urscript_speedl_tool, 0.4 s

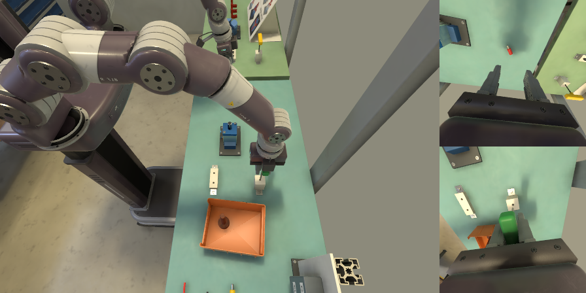R 102 606 290, -1 100 0, 100 1 -4, 24. L 11 553 739, 19 98 2, 5 -3 100, 50. Base. Camera 1602, -5 85 53, 100 6 0

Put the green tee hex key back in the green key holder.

speedl(in_tool([0.007, 0.001, 0.017, 0.00, 0.00, 0.00]), a=5) # right
rq_move(255) # right
speedl(in_tool([0.000, 0.000, 0.000, 0.00, 0.00, 0.00]), a=5) # left
rq_move(119) # left
set_base([0.000, 0.000, 0.000])
